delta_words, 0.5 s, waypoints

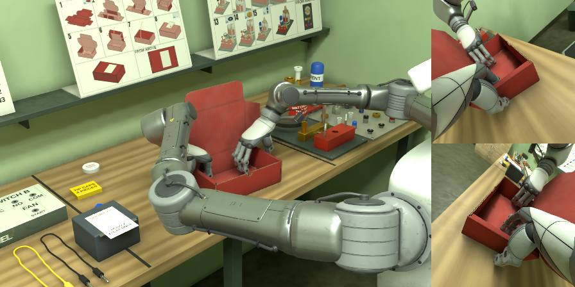R 107 754 1414, 2 100 2, -85 2 -52, 60, tips 12 13 134, 25 92 135, 6 86 135, -12 89 131. L -66 753 1299, -3 100 -2, -83 -3 -56, 3, tips 17 -42 133, 23 -61 134, 6 -61 134, -11 -61 131. Base. Camera 1573, -1 43 90, 100 2 0

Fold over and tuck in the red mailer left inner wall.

R right 4 down 12 away 2 tipaway 1 tipright 2 close 1t500500500i499489499m500509502r500500500 L down 6 away 1 tipnear 2 tipleft 3 close 3t504466483i498518492m500511495r500505498 B500500500
